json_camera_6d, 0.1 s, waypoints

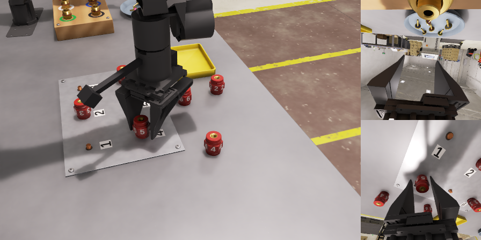R -66 15 639, 1 77 64, -84 -34 43, 43. L -154 -395 1021, 90 32 31, -2 -68 74, 75. Camera 435, -2 -78 -63
{"right": {"position": [-0.066, 0.015, 0.639], "rotation": [-0.543, 0.540, -0.643, -0.840, -0.335, 0.427], "gripper": 0.043}, "left": {"position": [-0.154, -0.395, 1.021], "rotation": [-0.442, 0.666, 0.601, -0.017, -0.676, 0.737], "gripper": 0.075}}

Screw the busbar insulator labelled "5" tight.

{"right": {"position": [-0.066, 0.015, 0.639], "rotation": [-0.136, 0.632, -0.763, -0.991, -0.069, 0.119], "gripper": 0.043}, "left": {"position": [-0.154, -0.395, 1.021], "rotation": [-0.442, 0.665, 0.602, -0.015, -0.676, 0.736], "gripper": 0.075}}
